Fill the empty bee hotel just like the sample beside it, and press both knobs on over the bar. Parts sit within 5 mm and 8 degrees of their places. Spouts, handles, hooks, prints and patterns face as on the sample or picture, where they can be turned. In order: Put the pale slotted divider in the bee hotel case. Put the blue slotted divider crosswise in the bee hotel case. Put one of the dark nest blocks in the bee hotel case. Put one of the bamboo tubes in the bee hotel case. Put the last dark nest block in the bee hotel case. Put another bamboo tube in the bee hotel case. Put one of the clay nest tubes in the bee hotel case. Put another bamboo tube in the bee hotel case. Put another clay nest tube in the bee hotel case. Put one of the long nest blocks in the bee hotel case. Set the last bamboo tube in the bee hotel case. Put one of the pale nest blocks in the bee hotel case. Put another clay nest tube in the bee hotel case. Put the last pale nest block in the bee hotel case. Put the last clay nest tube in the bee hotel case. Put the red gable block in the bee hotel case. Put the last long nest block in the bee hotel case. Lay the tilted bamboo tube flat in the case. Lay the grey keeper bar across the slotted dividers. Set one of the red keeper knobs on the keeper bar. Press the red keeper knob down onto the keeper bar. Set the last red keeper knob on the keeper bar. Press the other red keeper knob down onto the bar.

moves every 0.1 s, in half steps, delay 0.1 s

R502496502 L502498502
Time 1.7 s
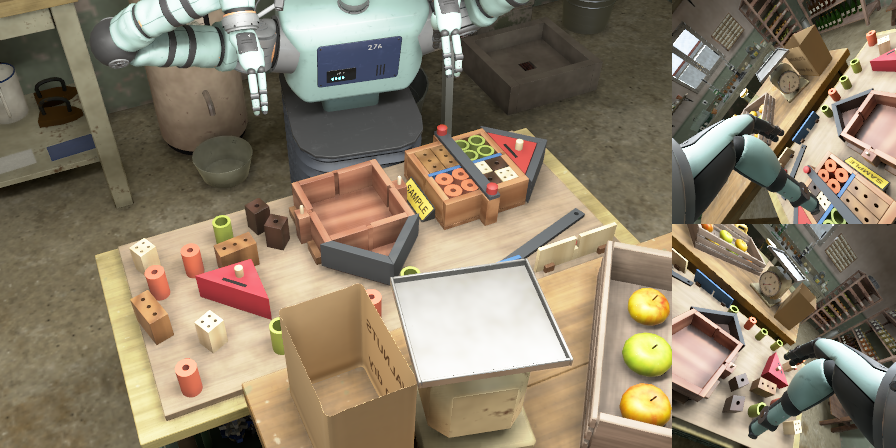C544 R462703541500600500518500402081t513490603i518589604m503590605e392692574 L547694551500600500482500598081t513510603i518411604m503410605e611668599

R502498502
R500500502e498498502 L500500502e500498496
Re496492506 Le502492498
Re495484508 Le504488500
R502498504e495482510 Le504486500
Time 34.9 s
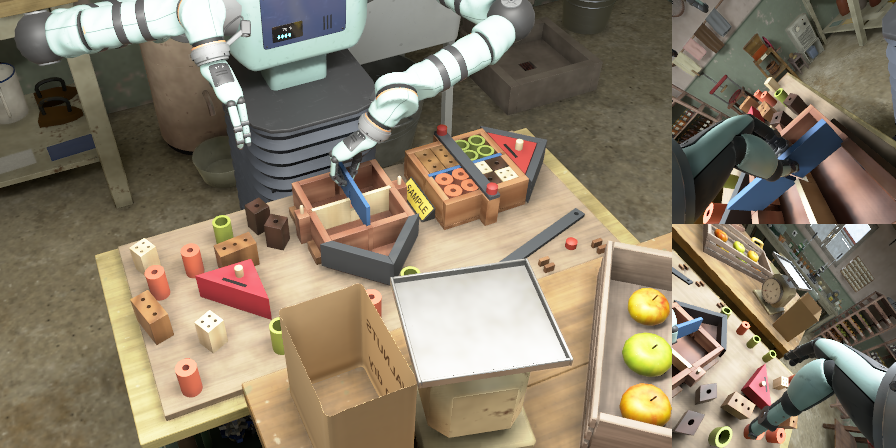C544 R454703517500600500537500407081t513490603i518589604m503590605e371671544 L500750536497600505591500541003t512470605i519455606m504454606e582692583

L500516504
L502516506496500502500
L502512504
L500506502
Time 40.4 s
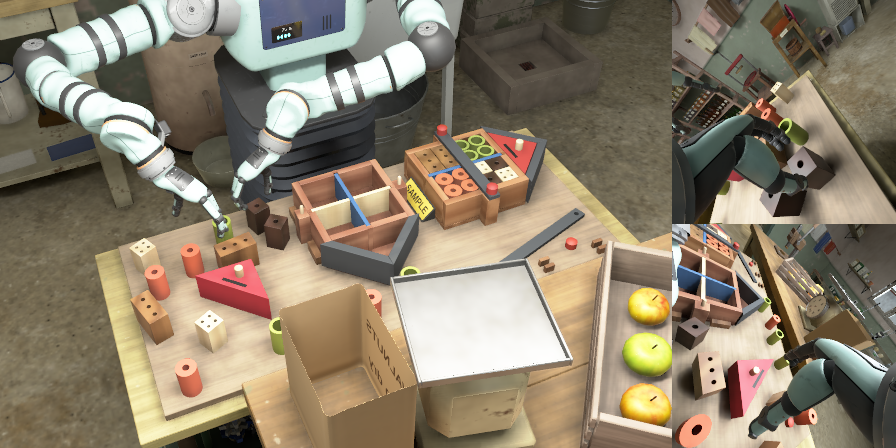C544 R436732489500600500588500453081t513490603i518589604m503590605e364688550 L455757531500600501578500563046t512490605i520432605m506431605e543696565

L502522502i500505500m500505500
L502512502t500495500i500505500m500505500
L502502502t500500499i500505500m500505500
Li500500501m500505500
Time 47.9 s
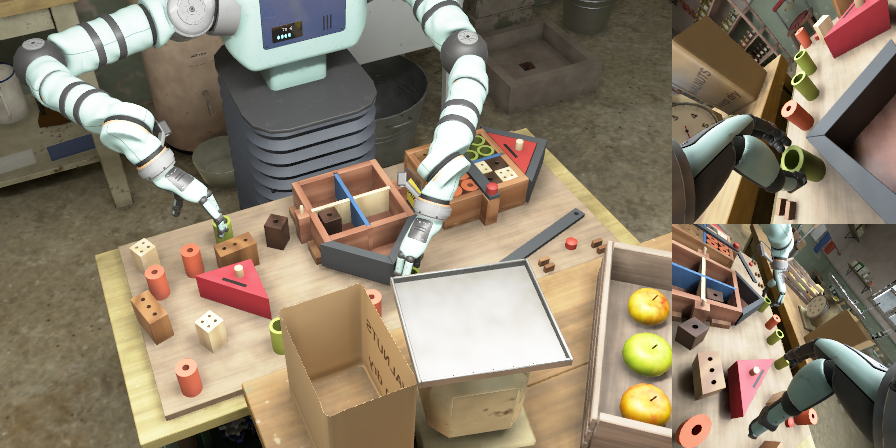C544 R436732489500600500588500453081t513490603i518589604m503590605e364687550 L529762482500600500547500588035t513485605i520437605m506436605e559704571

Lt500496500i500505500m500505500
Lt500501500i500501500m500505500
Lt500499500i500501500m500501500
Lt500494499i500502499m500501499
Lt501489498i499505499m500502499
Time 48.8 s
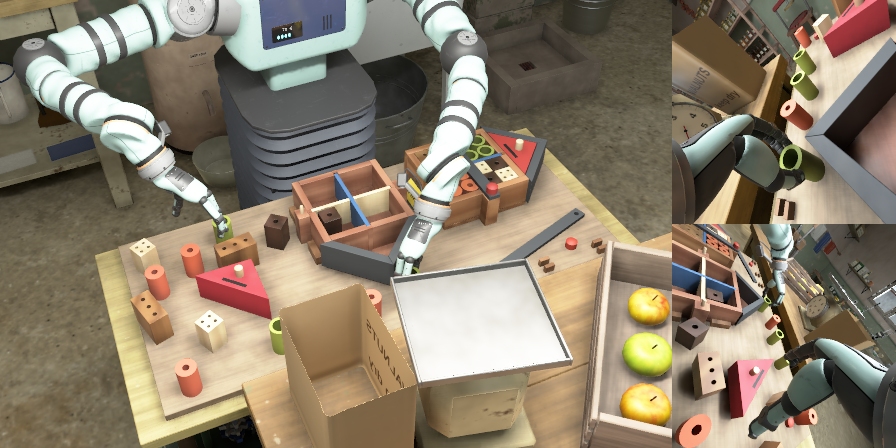C544 R436732489500600500588500453081t513490603i518589604m503590605e364687550 L528761482500600500547500588030t513483604i520440605m506440605e559704571

L500428506e516458499
L499404510t501491499e522442500
L498400528
L494412548t501489498i500506499m499504499
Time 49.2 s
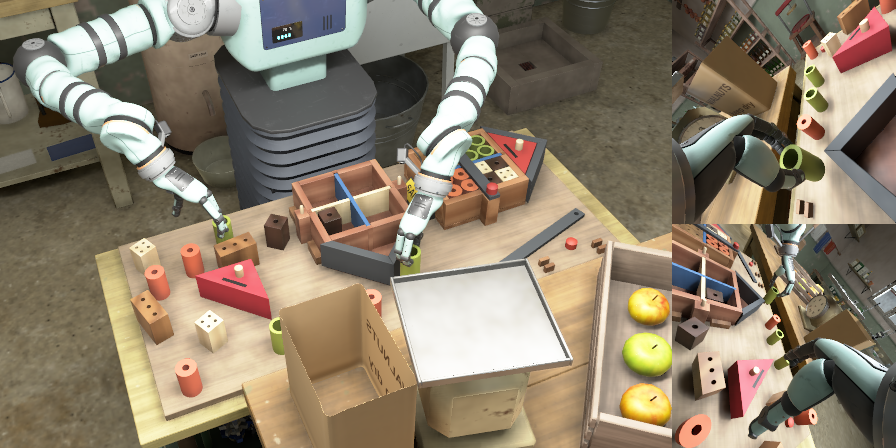C544 R436732489500600500588500453081t513490603i518589604m503590605e364687550 L528745483500600500547500588030t513483604i520440605m506440605e564695571

L490448575m499505499
L486482601
L485496613
L485500615
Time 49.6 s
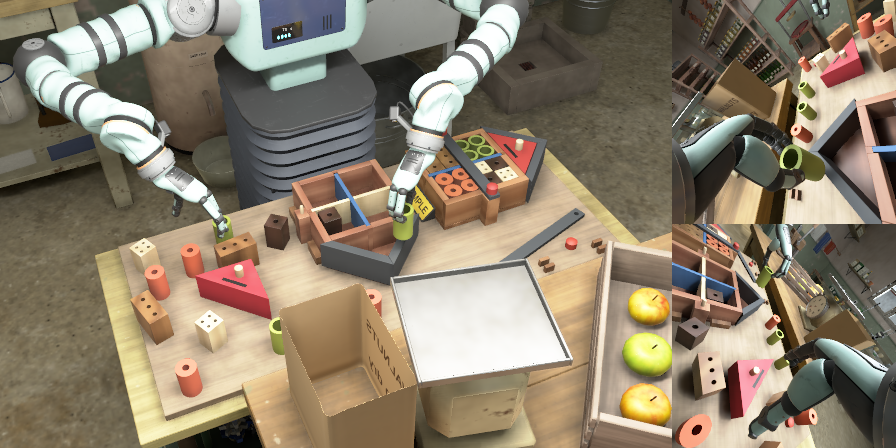C544 R436732489500600500588500453081t513490603i518589604m503590605e364687550 L526736500501600499547501588029t513483604i520440605m505441605e578685579

L483506611e545480544
L484512599
L491524563
L498534528
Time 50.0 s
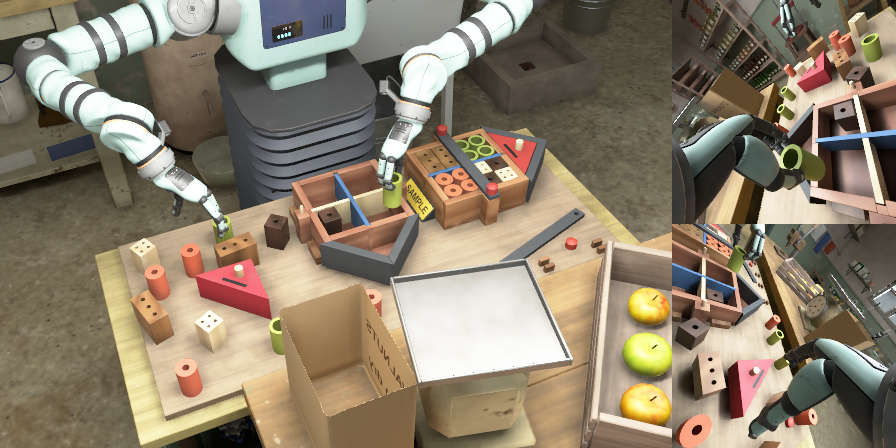C544 R436732489500600500588500453081t513490603i518589604m503590605e364687550 L522739522500600499547501588029t513483604i520440605m505441605e589681590

L499524508
L500508504
L500500504
hold
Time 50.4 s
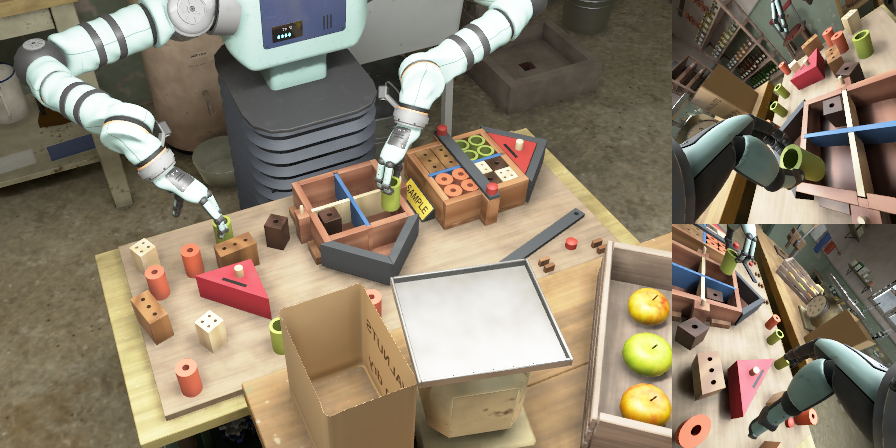C544 R436732489500600500588500453081t513490603i518589604m503590605e364687550 L522743523500600500547500588029t513483604i520440605m505441605e589683590

hold
hold
hold
hold
L502498500
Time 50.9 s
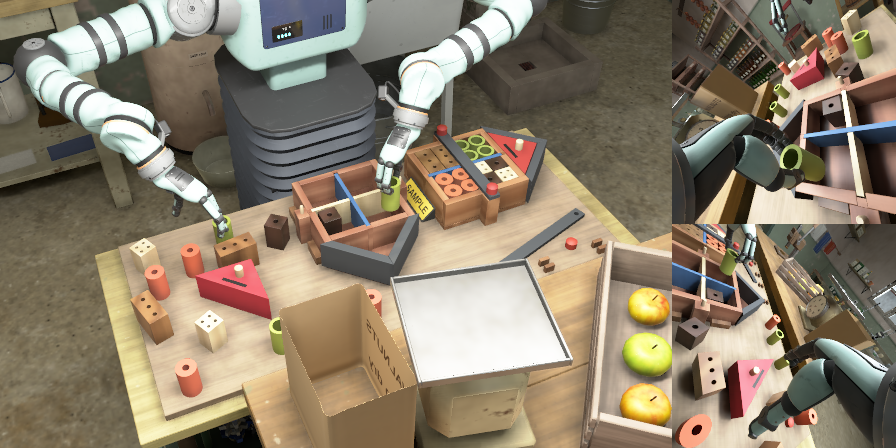C544 R436732489500600500588500453081t513490603i518589604m503590605e364687550 L522743523500600500547500588029t513483604i520440605m505441605e589683590

hold
hold
hold
L502502502498500500500
L502508500498500498500
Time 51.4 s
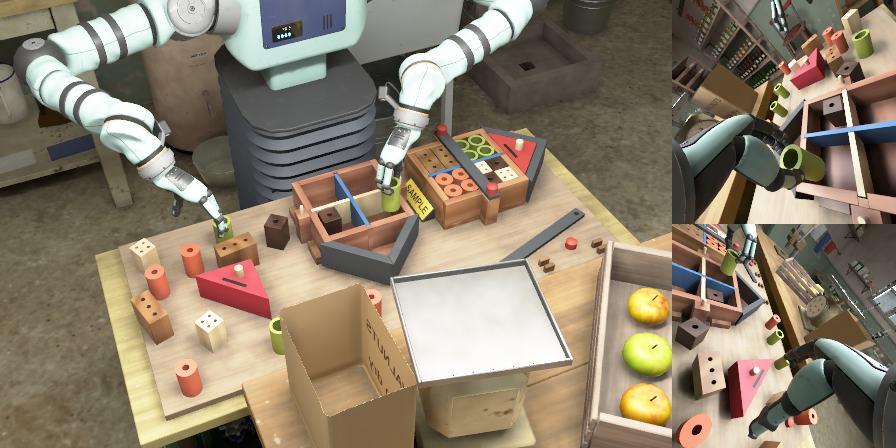C544 R436732489500600500588500453081t513490603i518589604m503590605e364687550 L522743523500600500547500588029t513483604i520440605m505441605e589684590

L502514500
L502522502
L504534502
L504542502t500492499i499505500m501503499
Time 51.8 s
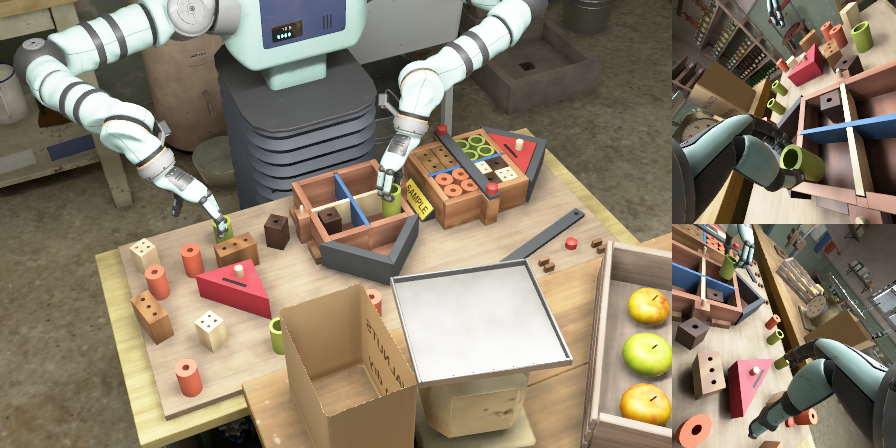C544 R436732489500600500588500453081t513490603i518589604m503590605e364687550 L523749522501600500547500588029t513483604i520440605m505441605e589688589

L504538502t500497500i500502500m500501500
L504530502t500501500i500499500m500499500
L502516502t500501500m499499500
L502504502t500502500i500498500m500498500
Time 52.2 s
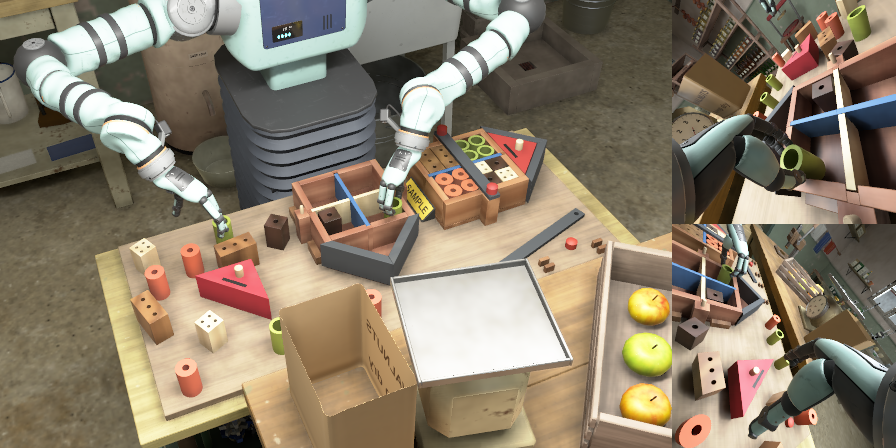C544 R436732489500600500588500453081t513490603i518589604m503590605e364687550 L523756522501600500547500588033t513484605i520439606m505440605e589693589

Lt500502500i500497500m500497500
Lt500503500i500497500m500497500
Lt500502500m500497500
Lt500501500
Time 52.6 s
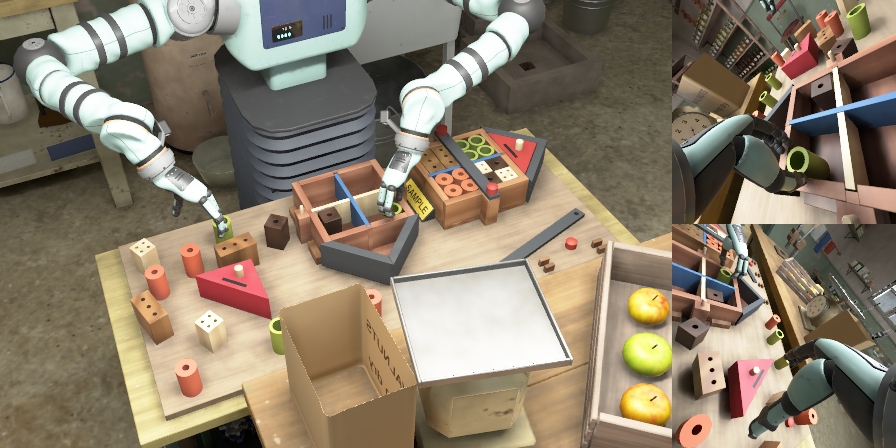C544 R436732489500600500588500453081t513490603i518589604m503590605e364687550 L523756522501600499547500588037t513487605i520436606m505437605e589693589

L500496502t500501500i500498500m500497500
L496486502t500503500i500496500m501496500
L486474503498498500500
L454474500500496500500
L422482498500494502500m500499500
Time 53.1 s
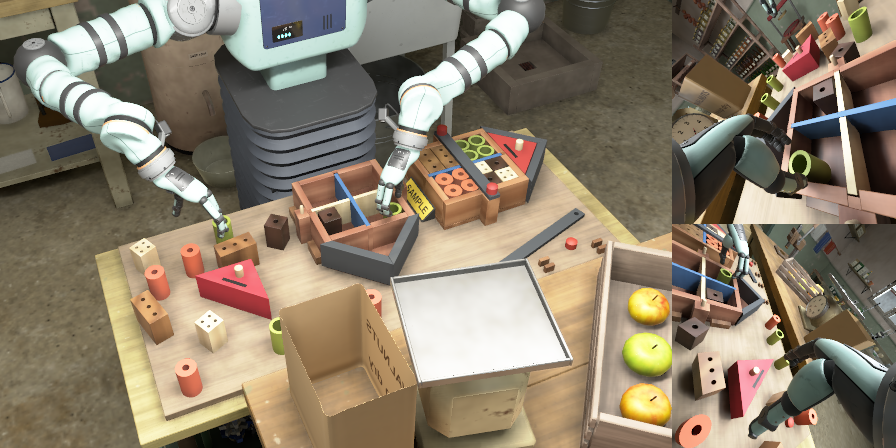C544 R436732489500600500588500453081t513490603i518589604m503590605e364687550 L521753522501600499546500589044t512489605i520432606m506432606e586691587

L406488496500492502500
L400492496500492500500
L400494498500492500500e422502446
L400496498500492502500e418500451
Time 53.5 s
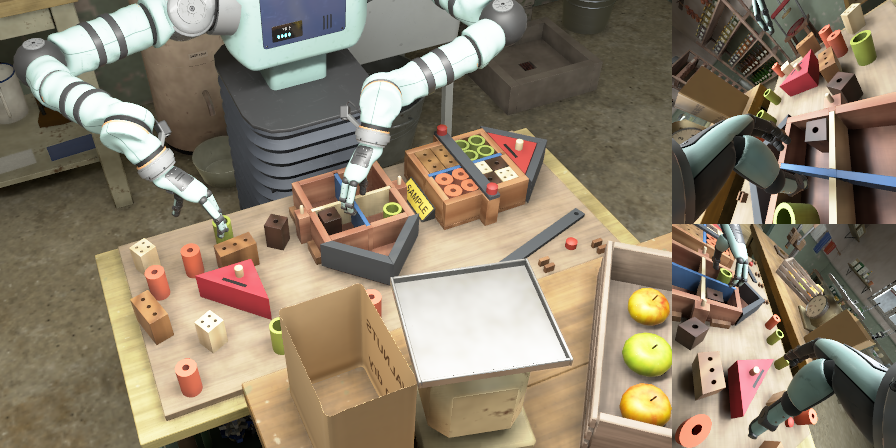C544 R436732489500600500588500453081t513490603i518589604m503590605e364688550 L500752521501600500541500591045t512490605i521432606m506432606e571692575

L400498498500492502500
L400500498498492500500
L404506498498492500500
L412510499500494502500
